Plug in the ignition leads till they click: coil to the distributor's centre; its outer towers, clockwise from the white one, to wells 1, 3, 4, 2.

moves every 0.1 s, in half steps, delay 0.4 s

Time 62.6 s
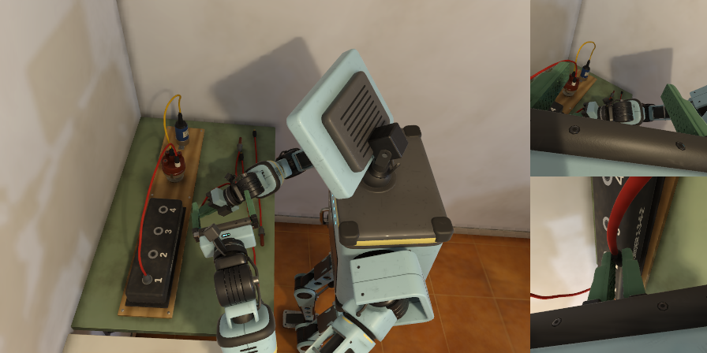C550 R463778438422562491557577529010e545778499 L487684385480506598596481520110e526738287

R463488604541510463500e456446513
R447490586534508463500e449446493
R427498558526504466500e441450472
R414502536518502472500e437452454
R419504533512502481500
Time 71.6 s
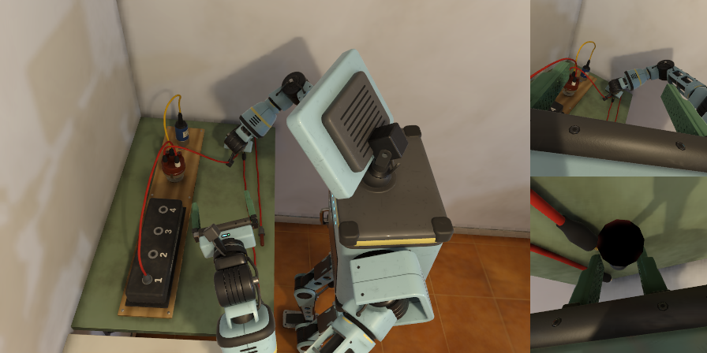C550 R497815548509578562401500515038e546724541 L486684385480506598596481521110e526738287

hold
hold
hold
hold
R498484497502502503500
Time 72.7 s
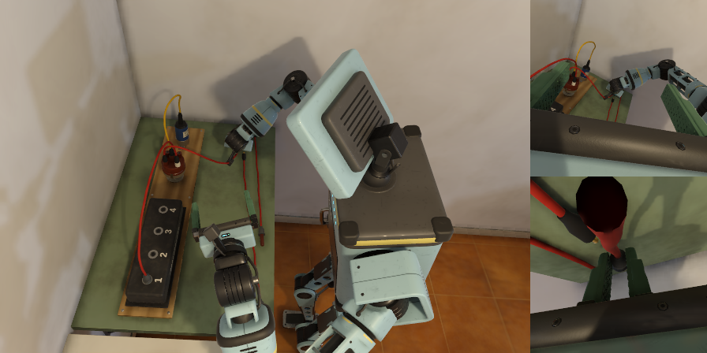C550 R497811547506578563401495516018e548723542 L486684385480506598596481520110e526738287

R458450388497512558500e454506470
R459454387490512557500e453508468
R458452385484510559500e453508465
R459452387476508557500e458508465
R458452385468506552500e460512461
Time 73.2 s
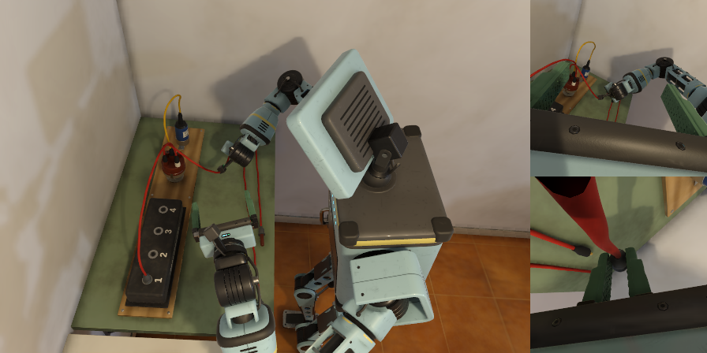C550 R487795520478570568418450526018e541721539 L486684385480506598596481520110e526738287

R455460383462506546500e459512459
R448468384456506543500e459514455
R438480386451508539500e463520455
R433490386449508531500e466524451
R431494385446506526500e468524451
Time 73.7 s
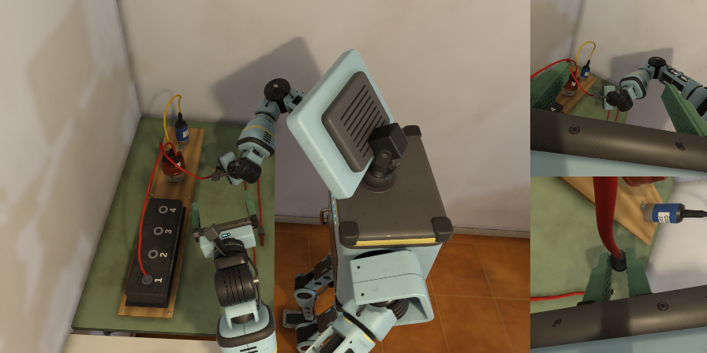C550 R476781488449565556455424547018e529723529 L487684385480506598596481521110e526738287

R431496385441506519500e473528451
R432496387442508512500e473528448
R431496390443510506500e475524443
R432500403449508501500
R432500422458506500500
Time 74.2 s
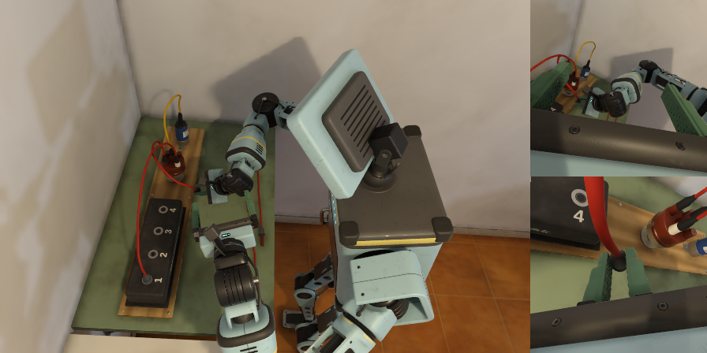C550 R459777455432568528482448583018e518729515 L486684385480506598596481521110e526738287

R437506454473504498500
R442508481486502499500
R456506496
R473504502498500501500
R486502504
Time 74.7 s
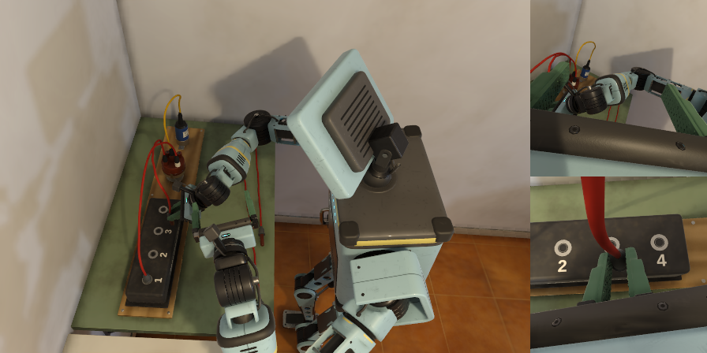C550 R441777429432574501491490599018e512736499 L486684385480506598596481521110e526738287

hold
hold
hold
hold
R495510499503500498500
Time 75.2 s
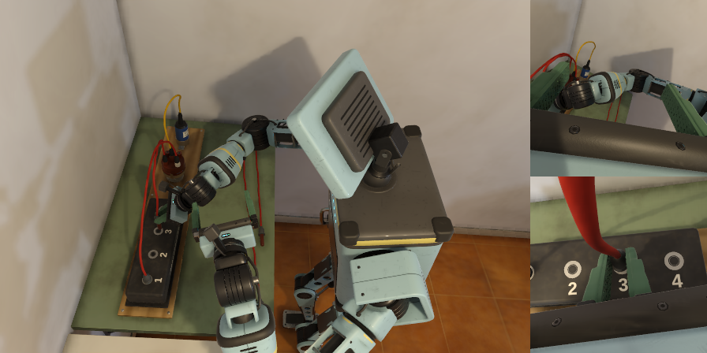C550 R432778428432574498492495600018e510737494 L486684385480506598596481521110e526738287

R489518497506500499500
R492518495504500500500
R497514499e497498495
R500512500
R501512502
R500524500
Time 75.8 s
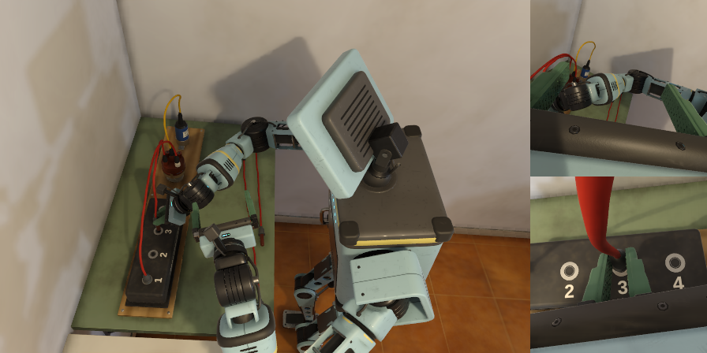C550 R431780427433574501492492599018e510737492 L486684385480506598596481521110e526738287

R500538500
R503542501
R503544501
R503546501
R501552502
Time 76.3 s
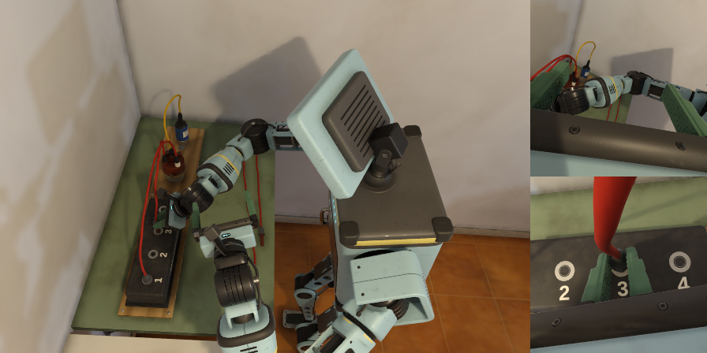C550 R431786427433574501492492599019e510738491 L486684385480506598596481521110e526738287

R503542501
R503530501
R503528501
hold
hold
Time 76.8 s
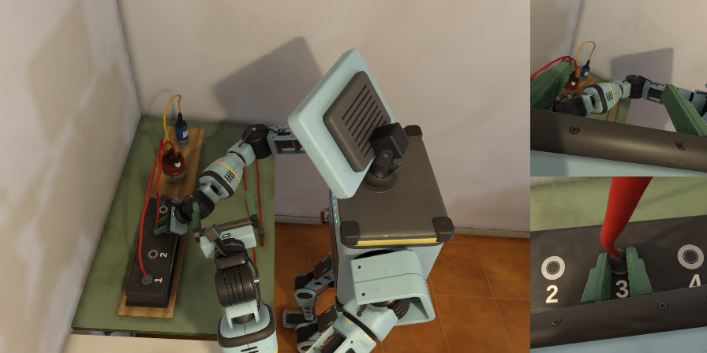C550 R431793427431573500493492599019e511743490 L487684385480506598596481521110e526738287

hold
R501516502502500496500
R501504502501500497510
R501502502501500497509
R500500500
hold
